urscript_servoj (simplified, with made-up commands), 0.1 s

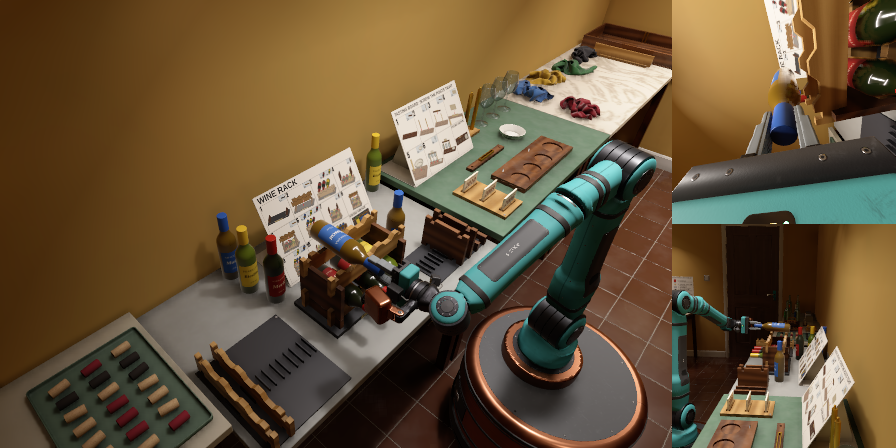R joints -81 0 117 -95 77 27, 373 566 256, 100 8 -2, -2 0 -100, 29. Base. Camera -187 1205 1085, 57 -52 -64, -67 -75 1
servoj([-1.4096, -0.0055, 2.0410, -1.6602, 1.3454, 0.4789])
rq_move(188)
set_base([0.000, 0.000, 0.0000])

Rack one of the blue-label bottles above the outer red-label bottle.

servoj([-1.4125, -0.0004, 2.0817, -1.7160, 1.3486, 0.5083])
rq_move(255)
set_base([0.000, 0.000, -0.0001])
